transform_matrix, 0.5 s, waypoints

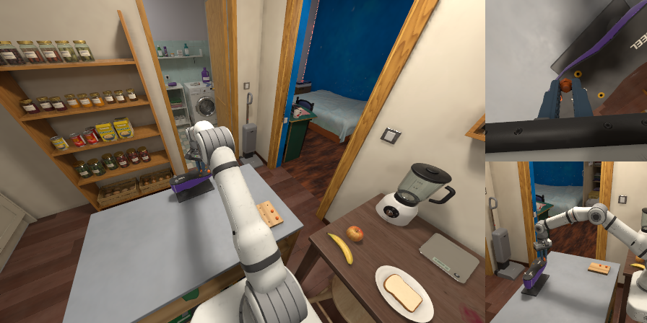R 739 2 192, -1 0 -100, 63 78 -1, 15. Base. Camera 2 111 791, 71 -36 -61, -45 -89 0
matrix: -0.777 0.629 -0.012 0.739 0.629 0.777 -0.003 0.002 0.007 -0.010 -1.000 0.192; gripper: 0.015
base: 0.000 0.000 0.000

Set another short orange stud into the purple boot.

matrix: -0.900 0.435 -0.011 0.756 0.435 0.900 0.004 0.014 0.012 -0.001 -1.000 0.178; gripper: 0.000
